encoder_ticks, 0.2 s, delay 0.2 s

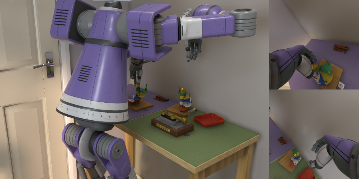R joints 116 60 -97 133 60 -78 76, 430 -171 1106, 0 0 -100, 100 0 0, 35, tips 15 22 124, 24 72 125, 7 72 125, -10 40 66. L joints 84 34 -99 120 37 -106 131, 403 115 929, 0 -1 -100, -74 -68 1, 27, tips 15 -26 124, 24 -68 126, 7 -68 125, -10 -41 66. Torso joints 507. Base. Camera -917 -731 1420, 79 52 -32, 55 -83 1
3363,2736,942,3556,2727,1164,2915,35,15,22,124,24,72,125,7,72,125,-10,40,66,3007,2431,924,3415,2471,843,3533,27,15,-26,124,24,-68,126,7,-68,125,-10,-41,66,507,0,0,2048

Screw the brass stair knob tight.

3363,2736,942,3557,2726,1165,2916,35,15,22,124,24,72,125,7,73,125,-10,40,66,3095,2308,863,3238,2776,786,3928,27,15,-26,124,24,-68,125,7,-68,125,-10,-41,65,507,0,0,2048
